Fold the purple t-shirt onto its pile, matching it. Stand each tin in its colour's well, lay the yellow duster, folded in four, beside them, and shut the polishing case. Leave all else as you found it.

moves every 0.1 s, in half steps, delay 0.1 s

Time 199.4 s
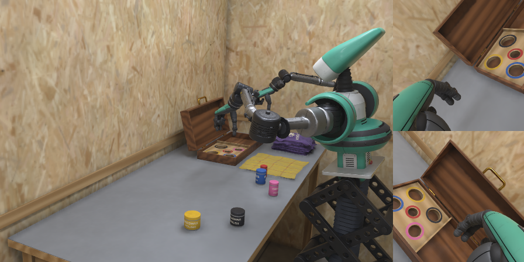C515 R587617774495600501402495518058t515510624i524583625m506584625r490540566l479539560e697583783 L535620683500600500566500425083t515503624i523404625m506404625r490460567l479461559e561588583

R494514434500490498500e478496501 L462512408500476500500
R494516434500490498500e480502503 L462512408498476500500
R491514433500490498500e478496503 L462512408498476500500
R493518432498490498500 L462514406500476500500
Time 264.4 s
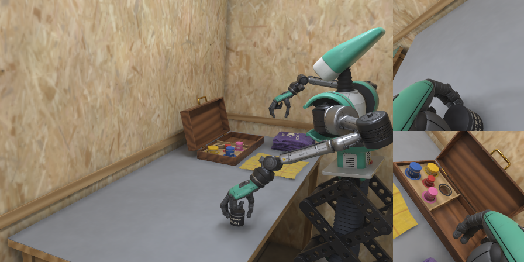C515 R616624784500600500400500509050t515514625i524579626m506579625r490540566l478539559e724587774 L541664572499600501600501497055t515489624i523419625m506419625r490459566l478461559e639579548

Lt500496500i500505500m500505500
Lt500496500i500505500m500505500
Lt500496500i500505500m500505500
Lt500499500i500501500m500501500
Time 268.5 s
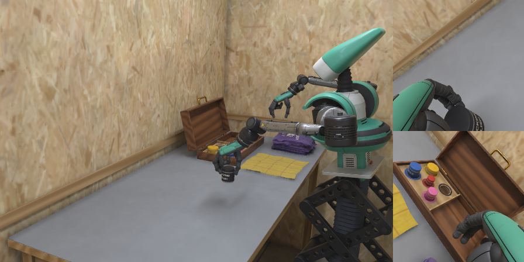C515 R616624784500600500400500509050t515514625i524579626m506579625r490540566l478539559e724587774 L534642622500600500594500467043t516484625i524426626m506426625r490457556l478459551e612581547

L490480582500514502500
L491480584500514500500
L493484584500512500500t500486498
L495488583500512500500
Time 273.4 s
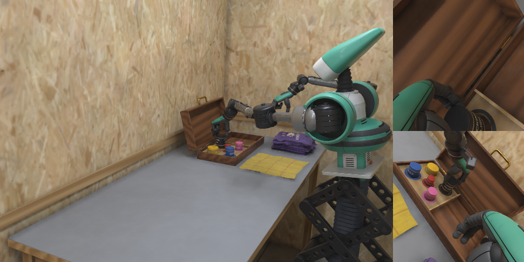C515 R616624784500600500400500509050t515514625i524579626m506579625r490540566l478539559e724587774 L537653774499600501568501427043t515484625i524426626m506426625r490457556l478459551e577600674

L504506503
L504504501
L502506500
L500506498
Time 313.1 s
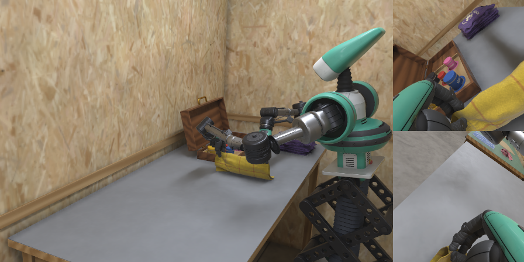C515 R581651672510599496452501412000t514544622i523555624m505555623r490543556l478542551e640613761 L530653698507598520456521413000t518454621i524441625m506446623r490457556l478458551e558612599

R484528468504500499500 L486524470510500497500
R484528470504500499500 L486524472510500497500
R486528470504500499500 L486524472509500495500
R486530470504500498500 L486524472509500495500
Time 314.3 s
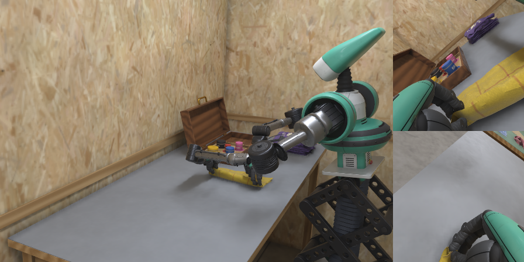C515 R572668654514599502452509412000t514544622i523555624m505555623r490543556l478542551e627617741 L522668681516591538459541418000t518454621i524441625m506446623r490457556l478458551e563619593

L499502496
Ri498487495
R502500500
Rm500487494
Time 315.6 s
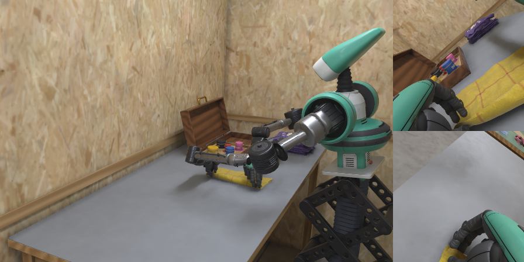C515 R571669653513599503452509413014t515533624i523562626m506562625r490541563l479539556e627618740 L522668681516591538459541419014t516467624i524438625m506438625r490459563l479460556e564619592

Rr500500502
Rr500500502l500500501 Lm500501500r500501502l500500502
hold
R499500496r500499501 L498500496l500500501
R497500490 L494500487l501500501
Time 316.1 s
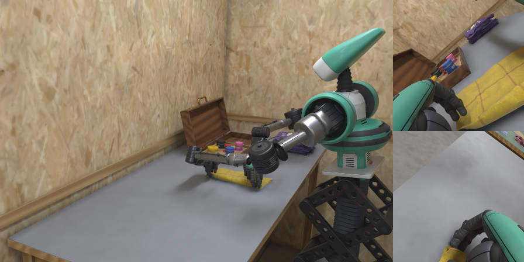C515 R571669653513599503452509413018t515530624i523563626m506563625r490541566l479539560e627618740 L522668681516591538459541419018t515470625i524437625m506437625r490460566l478460558e564619592

R492500483 L489500479
R489500479 L487498473
R491498477 L487498473
R491496479 L486496472
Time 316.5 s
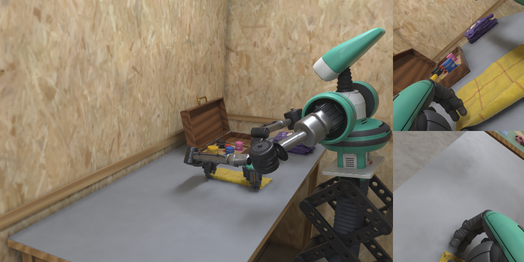C515 R570669650513599503452509413018t515530624i523563626m506563625r490540566l479539560e625618737 L520668677516591538459541419018t515470625i524437625m506437625r490460566l479460559e564618592

R492492483t500494500i500506500m500506500 L491494477t500505500i500495500m500495500
R495488491500502500500t500490500i500510500m500510500 L496488484498498500500t500509500i500490500m500490500
R497480494498506502500 L500480486494494501500
R498470496496510502500 L502470482490488501500
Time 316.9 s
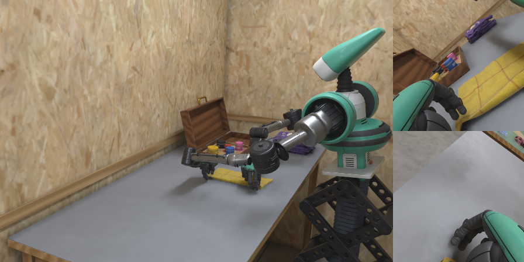C515 R568668647514599503452509413028t515526624i523568626m506568625r490540566l479539560e624617733 L518667672516591538460541418027t514474625i524432625m506432625r490460566l479460559e564617590

R498462500496514502500 L505464479486484502500
R499460510496518502500 L511462478484480500500
R501464520496522502500 L515464478484476500500
R500470530496524501500e511486537 L520468481486472498500
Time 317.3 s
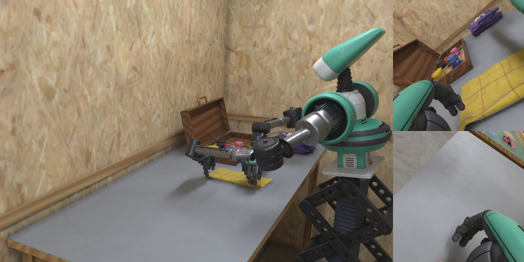C515 R568661647512599499444506418038t515520624i523573626m506573625r490540566l479539560e624615736 L519660668511594531468533411037t514479625i524427625m506427625r490460566l479460559e566611581

R501474538496526501500 L522474485488472498500
R504480546496528501500 L525482489489472495500
R505484552496528501500 L527484490491472495500
R505486554498528500500 L527484492491470495500
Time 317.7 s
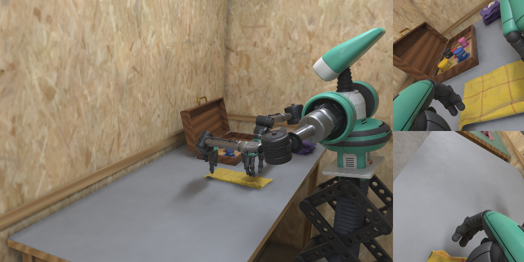C515 R568655654510599494429503429038t515520624i523573626m506573625r490540566l479539560e627613745 L523655664507597524488524404037t514479625i524427625m506427625r490460566l479460559e571602572

R505486552498528500500 L527484490491470495500
R503486552496528501500 L527484490491470495500
R503486552496528499500 L527486490491472495500
R502488550498528498500 L527488492489472495500
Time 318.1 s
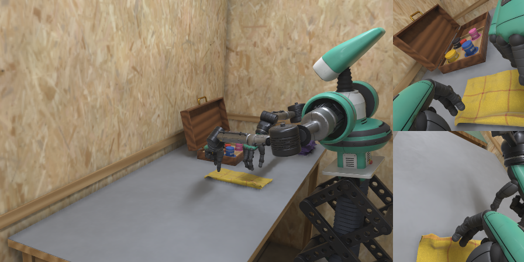C515 R569652665508599489416501445038t515520624i523573626m506573625r490540566l479539560e633614753 L528652662506598519509518402037t514479625i524427625m506427625r490460566l479460559e576593565

R500490546498528500500 L526490495491472493500
R493494543498528500500 L526492499493470493500
R489500540498530500500 L526498501495470493500
R484504534498530502500 L527506503495472493500
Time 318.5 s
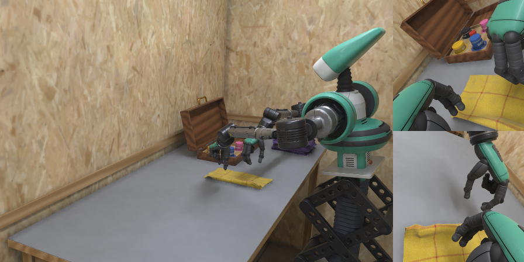C515 R568650675506599486407500463038t515520624i523573626m506573625r490540566l479539560e639614759 L534650661507599514530512405037t514479625i524427625m506427625r490460566l479460559e579587562

R480508531498530502500e509502507 L527510507495472493500
R476512529498530502500 L528512511497472492500
R475514527498532502500 L528512511499472492500
R475516525498532500500 L530514510499472492500
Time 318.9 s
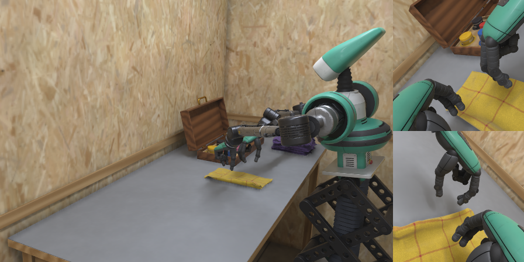C515 R564652681501599483401498484038t515520624i523573626m506573625r490540566l479539560e641615761 L539652662509599513549507413037t514479625i524427625m506427625r490460566l479460559e581585561

R477512523498528502500 L528512511499474494500
R478510521498524502500 L523510509499478494500
R484508516498520502500 L517508508499482496500
R489506509500514500500 L511504505500488498500
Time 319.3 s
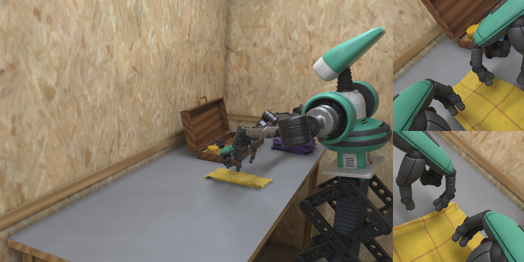C515 R559655686496598482400497505038t515520624i523573626m506573625r490540566l479539560e641618759 L545654664511598514564504423037t514479625i524427625m506427625r490460566l479460559e581585561

R495502505500508500500 L506502503500494498500
hold
hold
hold
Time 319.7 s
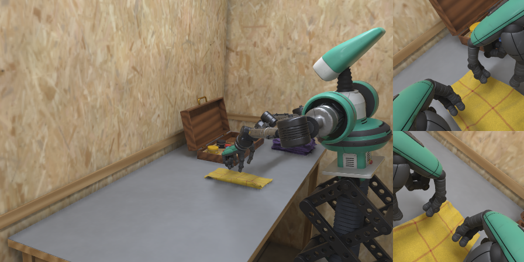C515 R557656688495598482401497512038t515520624i523573626m506573625r490540566l479539560e641618759 L546655665512598515568503427037t514479625i524427625m506427625r490460566l479460559e580586561

R502504502498502500500t500499500i500501500m500501500
R504510503498506502500
R507518507496514502500
R509526511495520505500
R512534513493524505500e521524503
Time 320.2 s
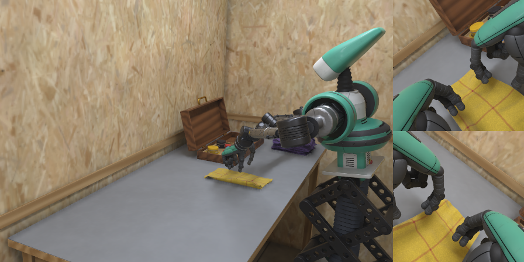C515 R558657688493598481401496515039t515520624i523574626m506574625r490540566l479539560e642620759 L546655665512598515568503427037t514479625i524427625m506427625r490460566l479460559e580586561

R514542512493524505500e523526503
R511540509495520505500
R509538507496514502500
R504528503
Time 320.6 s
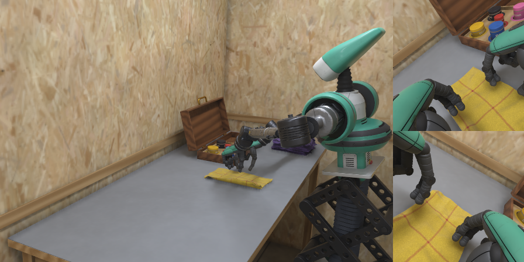C515 R560664690487596477405494531040t515520624i523574626m506574625r490540566l479539560e647626759 L546655665512598515568503427037t514479625i524427625m506427625r490460566l479460559e580586561

R502518502
R500508500
hold
R500500500
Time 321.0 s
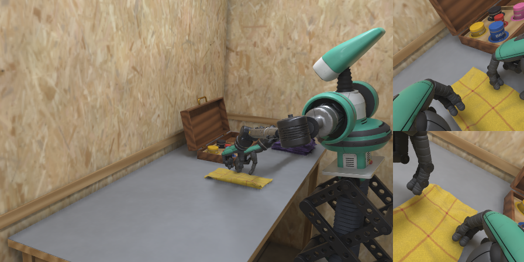C515 R561670691485596477407494535040t515520624i523574626m506574625r490540566l479539560e648628759 L546655665512598515568503427037t514479625i524427625m506427625r490460566l479460559e580586561

hold
hold
R500502500
R498506498
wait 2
R499504496
R497502494
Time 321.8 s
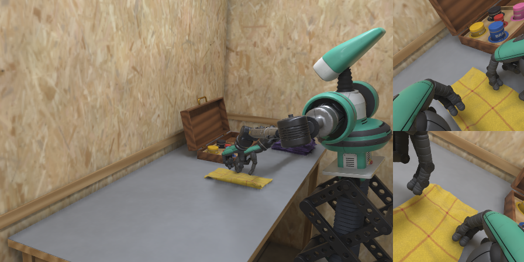C515 R561670691485596477406494535040t515519624i523574626m506574625r490540566l479539560e648628758 L546655665512598515568503427037t514479625i524427625m506427625r490460566l479460559e580586561

R495502493
R495502491t500500501
R497500490
R497500490
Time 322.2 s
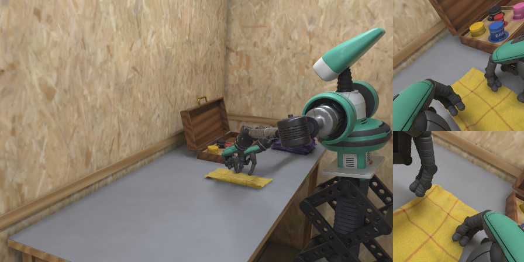C515 R560670690485596477406494535040t515520624i523574626m506574625r490540566l479539560e647628757 L546655665512598515568503427037t514479625i524427625m506427625r490460566l479460559e580586561

R497500490
R495500491
R495500491
R495500493
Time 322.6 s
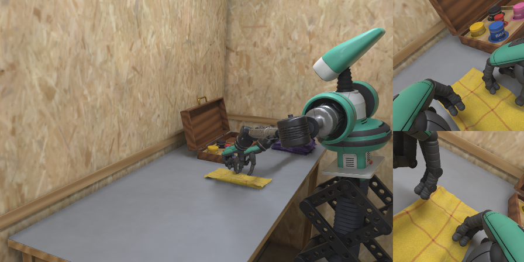C515 R559670688485596477406494535039t515520625i523574626m506574625r490540566l479539560e646628756 L546655665512598515568503427037t514479625i524427625m506427625r490460566l479460559e580586561

R497500494
hold
Rt500499499
hold
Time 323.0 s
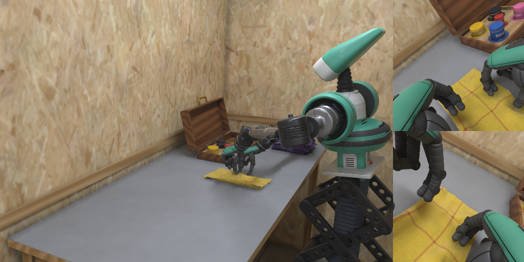C515 R558670686485596477406494535039t515520625i523574626m506574625r490540566l479539560e645629755 L546655665512598515568503427037t514479625i524427625m506427625r490460566l479460559e580586561

R500498500t500498499i500501500m500501500 L500500500t501502500i500499500m500499500
R500492500 L498506500t501503500i500498500m500498500
R500484500498500500500t500499500 L494514499502502500500
R500480500 L492518499504504499500
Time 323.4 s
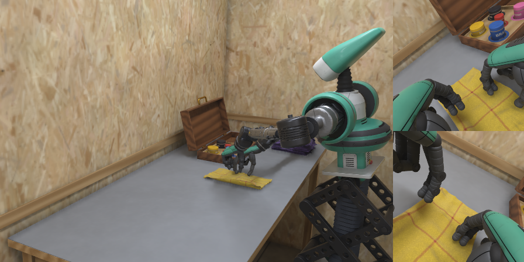C515 R558669686485596477406494535042t515518624i524575626m506575625r490540566l479539560e645629755 L546656665512598515568503427040t515481625i524426625m506426625r490460566l479460559e580586561

R498480500 L492518501504506498500
R496486499502496500500 L494518503
R491494495504494499500 L494518503500502500500
R489498493504492498500 L492518501
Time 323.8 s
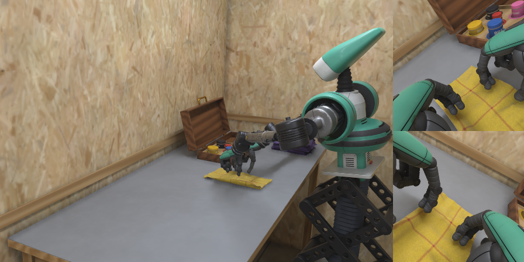C515 R558665686486596477406494533042t515518624i524575626m506575625r490540566l479539560e644627755 L545660665513598516566503425042t515481625i524425625m506425625r490460566l479460559e579588562

R489500493503490496500 L492516501
R489498491503490496500 L492516503
R489498493504492498500 L492516501
R493504495502494500500 L496518501
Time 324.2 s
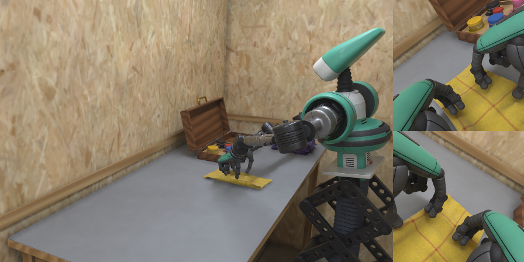C515 R555665685490597479404496527042t515518624i524575626m506575625r490540566l479539560e641626754 L543664666513598516566503425042t515481625i524425625m506425625r490460566l479460559e578591563

R498510498 L500518500
R502514498 L500518500
R502512498 L500518500
hold
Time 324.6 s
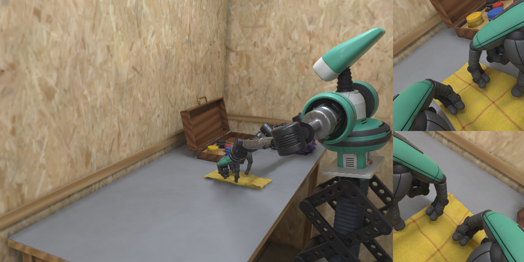C515 R555667684490597479403496525042t515518624i524575626m506575625r490540566l479539560e641626753 L542667666513598516566504425042t515481625i524425625m506425625r490460566l479460559e577593563

R500502500
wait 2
L500500500
hold
R500504500 L502504502
R500508500 L502508504
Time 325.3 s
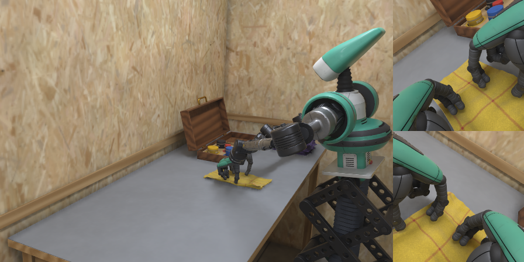C515 R555668684490597479403496525042t515518624i524575626m506575625r490540566l479539560e641627753 L542669666513598516566504425042t515481625i524425625m506425625r490460566l479460559e577594564

R500510498 L502508504
R498508498 L502508502
R498508498
R500508498
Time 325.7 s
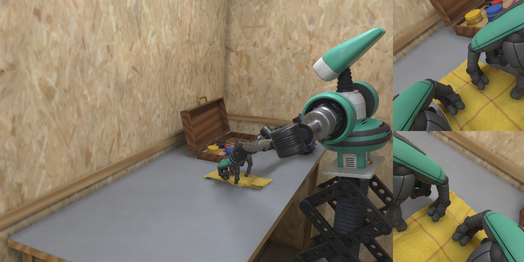C515 R555670684490597479403495525042t515518624i524575626m506575625r490540566l479539560e641627752 L543670666513598516566504425042t515482625i524425625m506425625r490460566l479460559e577595564

R500510498t500501501
hold
R500508498t501501501
Rt501503500i500497500m500498500 Lt500497500i500502500m500502500
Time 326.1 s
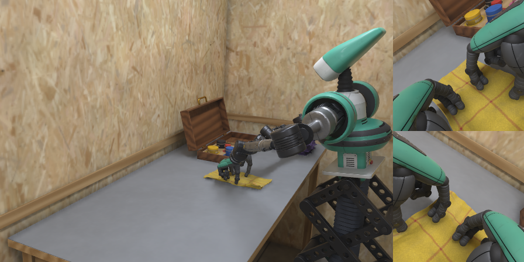C515 R555670684490597479403496525042t514518625i524575626m506575625r490540566l479539560e641627752 L543670666513598516566504425041t515481625i524425625m506425625r490460566l479460559e577595564

R500508500t501506499i500497499 Lt501494499r500500499
Rt501514498i500493499m500494499r500500498l500500498 Lt501488498i500505499m500505499r500500497l500500498
Rt501519496i499491498m500491498r500500497l501500497 Lt501482496i499507499m500508498
Rt501518496i499491499m499490498 L500506500t501482496i499508499m500509498r500500497l500500497
Rt501514496i499492498m499491498r500500497l501501497 Lt501482495i499510498m499510498r500500497
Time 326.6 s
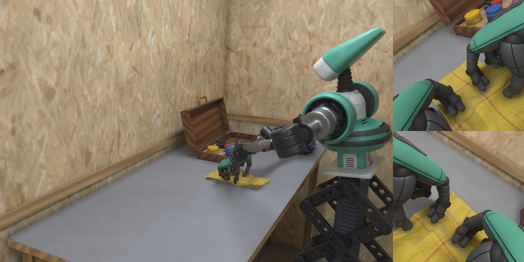C515 R554670684490597479403495525024t516530623i523568625m507570624r490540564l479539558e641627752 L543670666513598516566504425026t516471623i523430624m506430624r490460564l479460558e577595564

R502506500t500504500i500496500m499495500r500500497 L500504498t501491498i500506499r500500497l501499498
R502506500t499497502m500498501l500500498 L500504498t500500501i500503500m500503500r500500497l501499498
R502506500t499493502i501501501r500500497l500500498 L500506498t499506503i500499501m500501501r500500497l500499498
R502508500t499494502l500500498 Lt499507503m500500502l500500498
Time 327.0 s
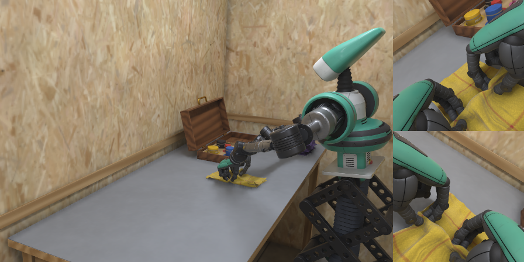C515 R554670684489597479403495525007t516540621i523561624m506563623r490540561l479540555e641628752 L543670667513598516566504425004t517457620i523438623m506437622r491460561l479460555e577595564

Rt500495502m500500502r500501498l500501498 Lt499507503i501499501m500499502r500499498l500500498
Rt500496502i500501501m500501502r499502500l500501500 L502508498t499506502
R502510500t500496501 Lr499499500l500499500
Rt499495501i500502501m500502502r500500502l500500502 Lt499505501i500499500m500498502r499500501l500500502
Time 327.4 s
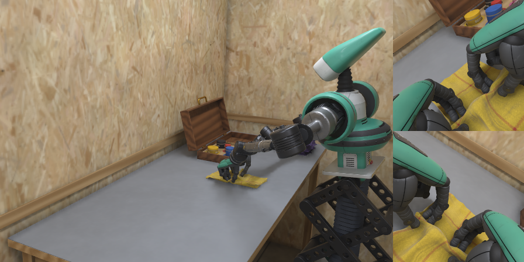C515 R554670684489597479403495525013t516535623i523562624m506562624r490541559l479540553e641628752 L543670667512598516566504425011t516463623i524437625m506438623r491459558l479459553e577595564

Rt499493501i500503500m500504501r500498503l501498503 L500508498t499508501i500497500m500496502r500500504
R502510500t499492501i500504500m500505501r500497504l500499503 Lt499510502i500496501m500495502l500501504
Rt499492501m500505502 Lt499509502r500500506
R500508500t499492501m500505502r500500502l500500502 Lt499509501m500494502l500500503
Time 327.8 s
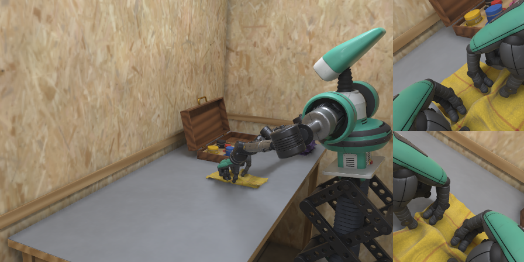C515 R554670684489597479403495525018t516532623i523566625m506564623r490539563l478539557e641628752 L543670667512598516566504425017t516467623i524433625m506437623r490459562l478460556e577595564

Rt499496501i500498500m500502502r500502503l501500503 L500508498t499505501i500502500m500498502l501501503
Rt500503500m500501501l501500502 Lt499502501m500497502
Rt500511498i500494499m500497500r500501499l500500499 L500506498t499496500i500504499m500500501l500501501
Rt501519494i499492497m500494498r500500497l500500497 Lt500491498i499505498m500502499r500500497l500500498
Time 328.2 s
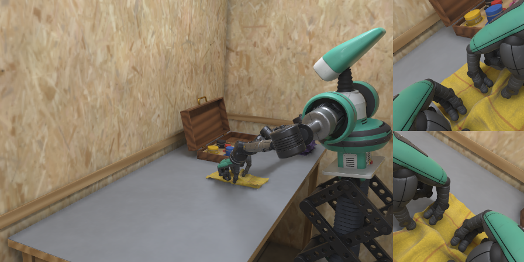C515 R554670684489597479403495525019t516531623i523565625m506564624r490540566l479539559e641628752 L543670667512598516566504425019t516470624i524435626m506436624r490460566l479461559e577595564

Rt501520493i499491497m500492497 Lt500485496i499507498m500505499
Rt502517493i499491497m499492497r500500497l501501498 Lt502480493i499510497m500509497r500500497l501499497
R502506500t501511496i499493499m499494499r500500497l501501498 Lt501483493r500500497
R502508500t501510496l501501498 L502506498t501490496i499506498m500507498l501499498
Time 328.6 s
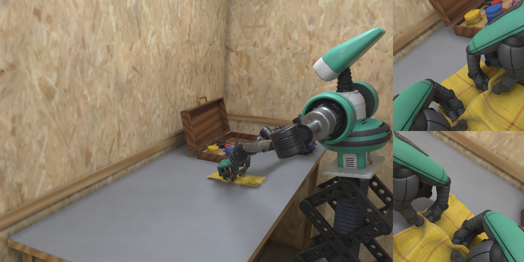C515 R554671684489597479403495525001t516544620i523560623m506560622r490540562l479540556e641628752 L543670667513598516566504425002t517457621i523441624m506439623r490460563l479460557e577595564

Rt501508497i499494498r500500497l500500498 L500506498t500494498i499505499m499504499r500500497l500500498
Rt501504499i500496499m500496500l500500498 L500508498t499498499i499504499m499503500l500500498
R502510502t500501501i500498500m500498501r500501497l500500498 Lt499501501i500502500m500501501r500499497l500500498
Rt500498501i500499500m500500501l500501498 Lt499503501i500501500m500500501l500499498
Rt500501500i500497499m500498501 Lt499500501i500501500
